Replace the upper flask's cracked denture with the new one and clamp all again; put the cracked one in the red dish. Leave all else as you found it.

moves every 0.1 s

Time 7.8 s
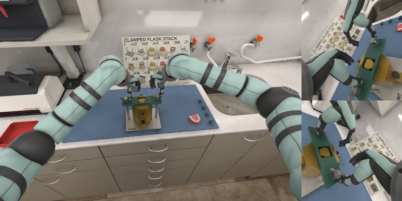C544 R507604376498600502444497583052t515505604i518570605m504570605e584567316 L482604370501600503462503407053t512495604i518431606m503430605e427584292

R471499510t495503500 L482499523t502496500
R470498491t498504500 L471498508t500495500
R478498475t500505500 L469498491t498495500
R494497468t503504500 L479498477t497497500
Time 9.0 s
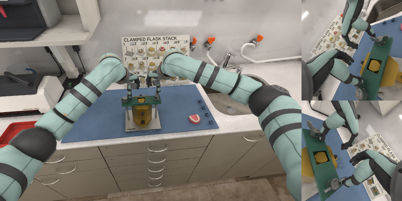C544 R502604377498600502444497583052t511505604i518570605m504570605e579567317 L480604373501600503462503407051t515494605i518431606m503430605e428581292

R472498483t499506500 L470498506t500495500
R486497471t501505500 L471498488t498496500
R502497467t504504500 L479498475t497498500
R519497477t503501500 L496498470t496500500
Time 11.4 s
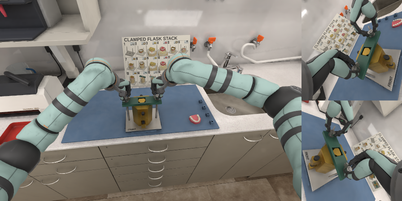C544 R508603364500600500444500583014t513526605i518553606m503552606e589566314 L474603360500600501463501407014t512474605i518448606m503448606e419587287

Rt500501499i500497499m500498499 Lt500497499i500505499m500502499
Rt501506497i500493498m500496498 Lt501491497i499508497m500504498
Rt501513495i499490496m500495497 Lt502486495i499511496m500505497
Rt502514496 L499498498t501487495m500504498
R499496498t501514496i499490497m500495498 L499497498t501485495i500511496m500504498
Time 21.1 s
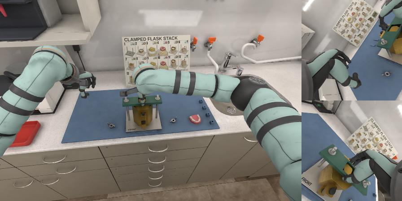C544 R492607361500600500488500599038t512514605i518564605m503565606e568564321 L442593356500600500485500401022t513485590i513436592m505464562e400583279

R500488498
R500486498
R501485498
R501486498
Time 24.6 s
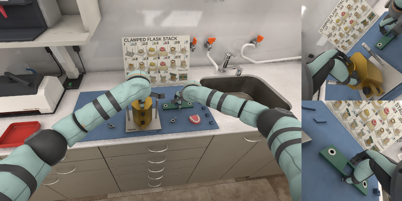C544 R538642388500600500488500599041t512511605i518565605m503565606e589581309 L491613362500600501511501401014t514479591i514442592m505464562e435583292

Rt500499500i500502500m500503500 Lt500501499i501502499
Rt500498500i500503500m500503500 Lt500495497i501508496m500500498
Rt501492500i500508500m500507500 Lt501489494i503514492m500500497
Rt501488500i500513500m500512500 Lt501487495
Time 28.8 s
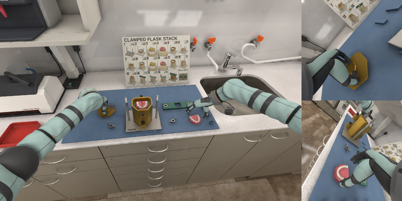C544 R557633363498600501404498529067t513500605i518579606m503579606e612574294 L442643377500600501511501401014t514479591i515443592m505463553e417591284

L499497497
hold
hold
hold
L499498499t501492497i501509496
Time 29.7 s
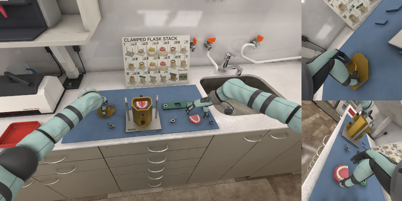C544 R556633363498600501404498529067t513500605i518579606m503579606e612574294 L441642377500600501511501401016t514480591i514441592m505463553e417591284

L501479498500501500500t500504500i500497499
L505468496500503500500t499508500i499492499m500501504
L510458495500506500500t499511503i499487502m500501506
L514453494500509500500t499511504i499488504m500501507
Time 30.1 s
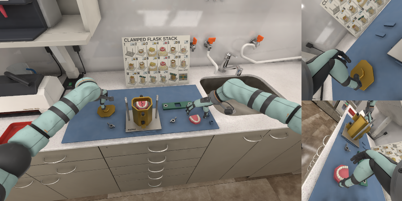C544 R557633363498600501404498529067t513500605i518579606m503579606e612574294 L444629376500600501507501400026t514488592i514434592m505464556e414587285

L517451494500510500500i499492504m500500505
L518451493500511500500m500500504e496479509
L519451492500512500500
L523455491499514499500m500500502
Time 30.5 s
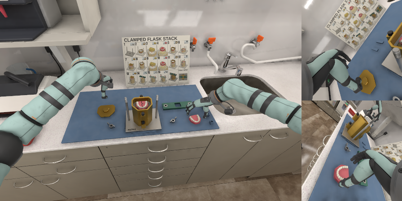C544 R557633363498600501404498529067t513500605i518579606m503579606e612574294 L452608374500600502490502401038t513495595i513426596m505464561e411579288

L526461490499516499500
L529472490500517500500
L531483489500518500500
L531491489500518499500
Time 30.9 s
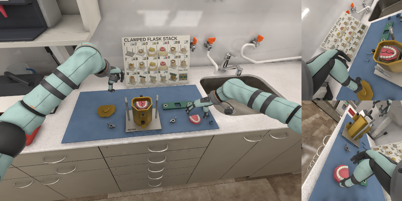C544 R557633363498600501404498529067t513500605i518579606m503579606e612574294 L465596370500600501465501407038t513495595i513426596m505464562e414574291

L530495489500518499500
L530497489500518499500
L530498489500518499500
L531499488500518499500
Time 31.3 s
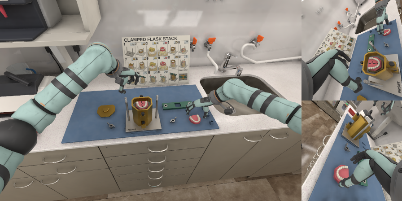C544 R556633363498600501404498529067t513500605i518579606m503579606e612574294 L481595365501600501437502422038t513495595i513426596m505464562e420574293

L529502489500518500500
L523513491500515500500
L517524493501510499500
L508525495501505499500
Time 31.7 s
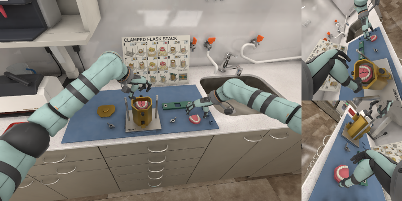C544 R556633363498600501404498529067t513500605i518579606m503579606e611574294 L490601362502600501424502435038t513495595i513426596m505464562e426578293

L501519498
L499509498
L499501498
hold
hold
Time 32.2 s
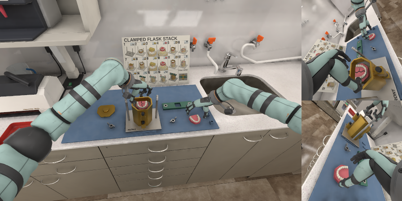C544 R556633363498600501404498529067t513500605i518579606m503579606e611574294 L491607362502600502423503436038t513495595i513426596m505464562e426581292

hold
hold
L498499499
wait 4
Rt500497500i499503500m500487497
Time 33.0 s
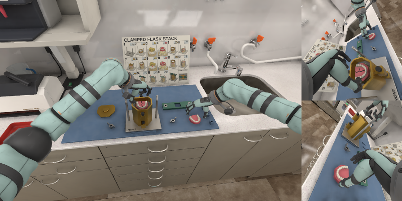C544 R556633363498600501404498529067t513500605i518579606m503579606e611574294 L491607362502600502423503436038t513495595i513426596m505464562e426581292

Rt500494499i497506499m501469485
Rt500491499i496508499m502462469
Rt500492498i496507498m502470464
Rm501486473
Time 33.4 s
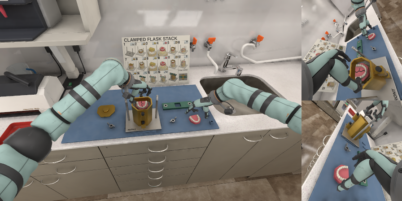C544 R556633363498600501404498529060t513491603i514588604m505539573e611574294 L491607362502600502423503436038t513495595i513426596m505464562e426581292

hold
Rt500499500m500498494
Rm500500496
hold
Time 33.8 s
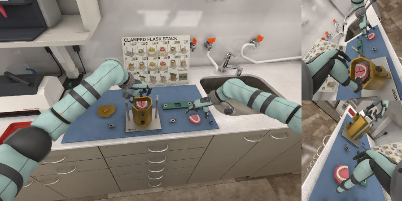C544 R556633363498600501404498529061t512489603i513589604m505536563e611574294 L491607362502600502423503436038t513495595i513426596m505464562e426581292

hold
Lt500501502i500499502
Lt500504505i499495506
Lt502510508i500489508
Lt501513507i500487506
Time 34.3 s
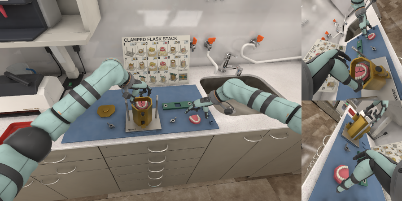C544 R556633363498600501404498529061t513489603i513589604m505537563e611574294 L491607362502600502423503436045t513499600i512420602m505464562e426581292

Lt501510504i501494503
Lt499505501i501496500
Lt499502500
hold
Lt499501500
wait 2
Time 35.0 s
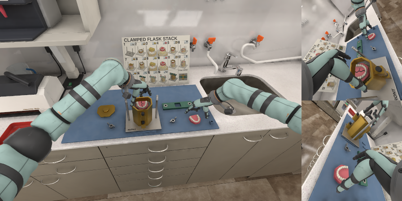C544 R556633363498600501404498529061t513489603i513589604m505537563e611574294 L491607362502600502423503436061t513510603i513411604m505464562e426581292

hold
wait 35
R500503499t500502501i500493502 L500498499t500496501i500502501
R502509500t500507501i500490502 L500498500t500491501i500508501
R502513500t500504501i500493502 L500499500t500487501i500511501
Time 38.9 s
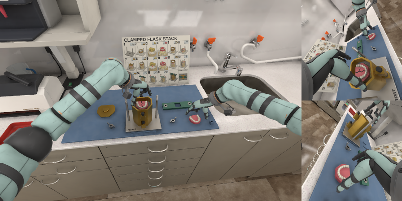C544 R557636363498600501404498529057t513491604i513584605m505537563e611576294 L491607362502600502423503436057t513508604i513413605m505464562e427580292

R500513500t500507502i500491502m500500499 Li500511501
R499510499t500503501i500498500m501500500 L500500499t500492500
R499506499t500503500 Lt500501500
R499502499 L499500498t500502499i500507500m500500499
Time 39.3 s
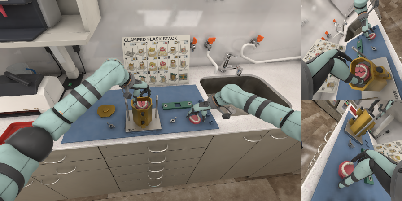C544 R557641363498600501404498529048t513497605i513578606m506537562e609579294 L491607363502600502423503436040t513496605i513424606m505464562e427581292

Rt500502499 L499501498t500503499i500502500m500499500
Rt500501500i500497500m499500500 L499502499t500499499
Rt500509501i500490500m499500498 L499502499m500500501
Rt500501500i500501500m499500500 L499502498t500497500
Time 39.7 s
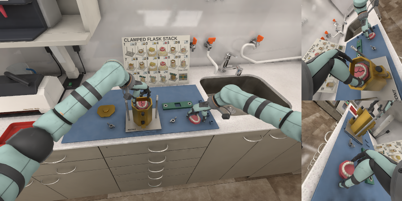C544 R557641363498600501404498529044t513500605i513575606m505537562e609579294 L491609363502600502423503436041t513498605i513426606m505463562e427581292

R500498498500499500500 L499502498t500495501i500506500m500500499
Rm500500501 L499504499t500498500i499500500m500500499
R499498499 L499506499t500496500i500504500
L499507498t500501500i500497500m500500501
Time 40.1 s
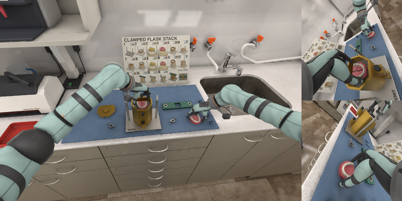C544 R557641363498600501404498528046t513500605i513579606m505537562e609579294 L491611363502600502423503436036t513494605i513428606m505463562e428583292

L499507498500500500500
L499507499t500502500
L499507498t500503499
L499507498
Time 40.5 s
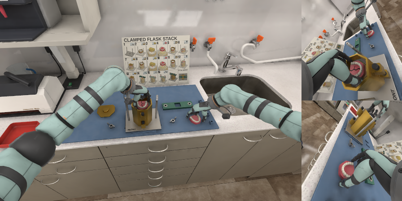C544 R557641363498600501404498528046t513500605i513579606m505537562e609579295 L491614363502600501423502436037t513494605i513427606m505463563e428584291

L498509498t500496500i500505500m500500499
Lt501492500i500509500m500500497
L498508499t502495500i501506500
Lt502497500i501504500m500500497
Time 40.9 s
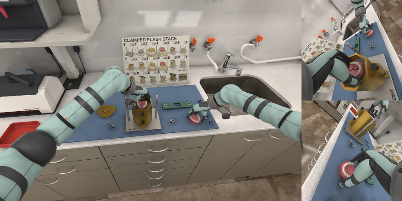C544 R557641364498600501404498528046t513500605i513579606m505537562e609579296 L491615363501600501423502436035t511493605i512428606m505463560e428584292

Lt502499500i501502500m500500497
Lt501500500i500501500
Li501500500
Lt501501500i500499500
R499499501 Lm500500501
Lm500500502
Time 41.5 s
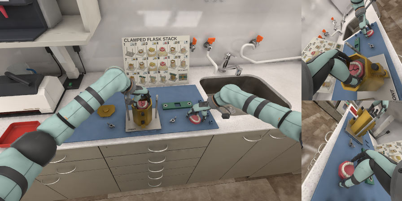C544 R557641364498600501404498528046t513500605i513579606m505537562e609579296 L491615363501600501423502436035t511493605i512428606m505463558e428584292

Lt501502500
Li500498500m500500502
hold
Rt500505500i500495500 Lt502496500i501504500
Rt500510500i500490500 Lt502488499i501512499m500500499
Rt500505500i500495500 Lt502479497i502520497m500500497
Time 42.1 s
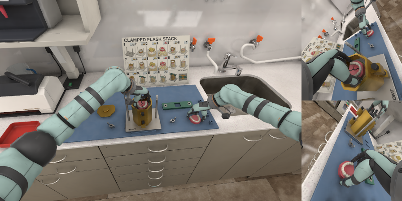C544 R557641364498600501404498528037t513505605i513573606m505537562e608579296 L491615363501600501423502436035t512493605i513429606m505463560e428584292

Rt500499500i500501500 Lt502478497i502522497
Rt500504500i500495500 Lm500500497
Rt501514499i501485499m500500497 Lm500500497
Rt501523497i501476497
Rt501523497
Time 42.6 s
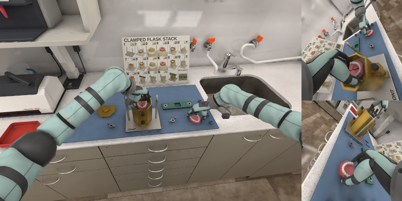C544 R557641364498600501404498528035t513507605i512571605m505537560e609579296 L491615363501600501423502436035t512493605i513429606m505463555e428584292

R499498499t501524496i502476496m500500497 L498504499m500500498
R499497499i503475496 L498501499
R499496500m501500497 L498498499
R499494499 L498495498
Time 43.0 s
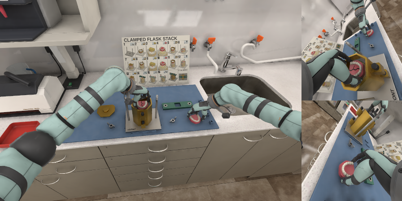C544 R557640364498600501404498528034t513508604i513571606m505537557e609579295 L491615363501600501423502436035t513493605i513429606m505463554e428584291

R499490498m500500498 L499493498
R499485498t501522497i501477496m500500498 L499492498
R499482498t501521498i501478497m500500498e503489502 L499493498
R500482499t501519498i501480497m500500498
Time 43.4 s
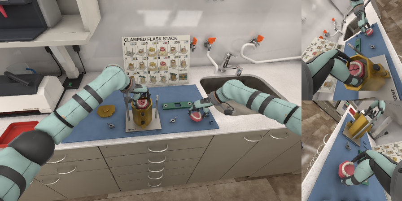C544 R557635364499600501404498528034t513507604i512571605m505537555e611575295 L491613362502600501423502436035t512493605i513429606m505463554e428583291

R499486499t501518498i502482498m500501498
hold
Rt502520498i502481498
Rt501521497i501479497
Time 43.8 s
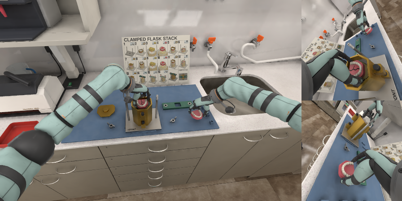C544 R557632364498600501404498528035t513507604i513571605m505538553e611573295 L491612363502600501423502436035t512493605i513429606m505463554e428583291

hold
Rt501522497i501478497
hold
R499498498i502479497
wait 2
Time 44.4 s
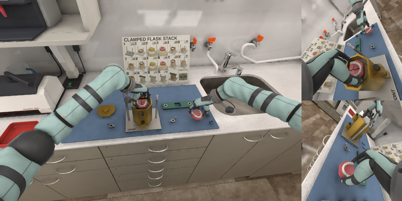C544 R557632363498600501404498528035t513507604i512571605m505538553e611573295 L491612363502600501423502436035t512493605i513429606m505463554e428583291

Rt501520497i502480497 L499495498t500483498i501516498m500499499
L499492498t500494500i500506500m500500499
L499491499t500501500i500499500m500501500
L499491499t500501500i500499500m500501501
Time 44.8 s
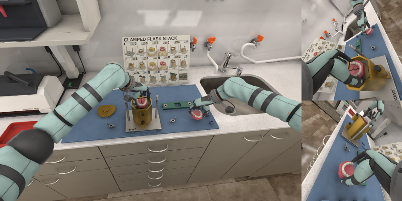C544 R557632363498600501404498528035t513507604i512571605m505538553e611573295 L491610362502600502423502436036t512494605i513428606m505463553e427582292

Rt501519498i502482498 L499491498t500501500i500499500m500500501
Rt501517499i502484499 L499492498
Rt501516499i502485499 L499494499
hold
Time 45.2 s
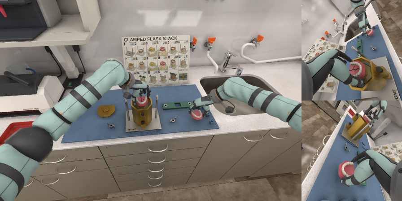C544 R557632363498600501404498528035t513507604i513571605m505538553e611573295 L491607363502600501423502436039t512496605i513427606m505463554e427581292

Rt501519498i501481498
Rt501523497i501477496
R499497498 L499497498
R494492498500501500500t501520498i502480497 L499489498
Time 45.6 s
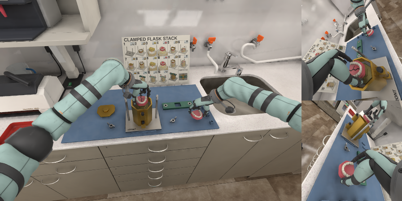C544 R557632363498600501404498528035t512507604i512571605m505538553e611573295 L491607362502600501423502436039t512496605i513427606m505463554e427580292

R487485498t501519498i502482498 L499480498
R479475498500501500500t501518498i502483498 L494472497500498500500
R472468498500502500500t501517499i501484499 L486469496500495500500
R468464498500503500500t501516499i501485499 L469479495500490500500
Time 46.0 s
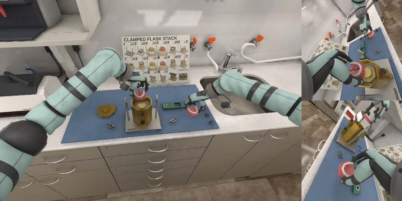C544 R548622363498600501405498531035t512507604i513571605m505538553e610569297 L488597362502600502425502433039t512496605i513427606m505463554e424575293

R466462498500503500500 L454492492500485500500
R464461498500502500500t501515499 L447498491501483500500
R464462498500502500500 L446501491501482500500
R464464498500503500500i501485499 L447506490500482500500e468511479
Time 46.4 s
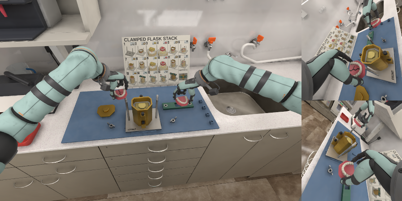C544 R534606363499600501406499535036t512507605i513571606m505538553e606562303 L467595359501600504444504417039t512496605i513427606m505463554e407577287

R462467498500503501500 L449511491500483500500
R457475498500503501500 L450516492500483500500
R453483498500504500500 L452521492500484500500
R451491497500504500500 L453524492500484500500
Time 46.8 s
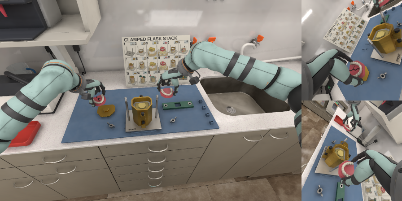C544 R515595363499600500408499540036t512507605i513571606m505538553e596557312 L445603356501600504468504406039t512496605i513427606m505463554e395583276

R450496497501504501500 L453525492500484500500
R451500498501504501500 L454524492501485500500
R455505498501503500500 L454523491501485501500
R470515498501502500500 L454521491500484501500
